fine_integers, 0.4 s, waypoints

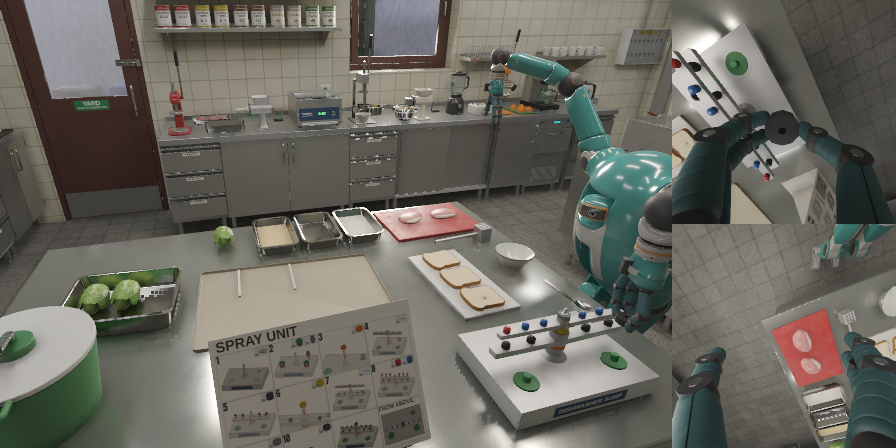R 386 -456 442, 0 0 -100, 0 100 0, 126, tips 0 -75 146, 12 74 147, -12 74 147. L 417 675 273, 1 -1 -100, 24 97 -1, 28, tips 0 22 145, 12 -23 146, -12 -23 146. Base. Camera 973 1376 812, 4 -90 -44, -100 -4 0
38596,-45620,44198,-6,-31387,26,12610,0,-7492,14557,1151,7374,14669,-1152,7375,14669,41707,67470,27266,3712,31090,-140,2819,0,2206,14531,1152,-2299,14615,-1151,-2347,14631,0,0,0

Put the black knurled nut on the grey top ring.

38598,-45619,44202,-5,-31390,28,12610,0,-7492,14557,1151,7374,14669,-1152,7375,14669,41686,67432,27244,-7088,30514,-161,1333,0,989,14128,1151,-1330,14334,-1152,-1181,14257,-3,5,0
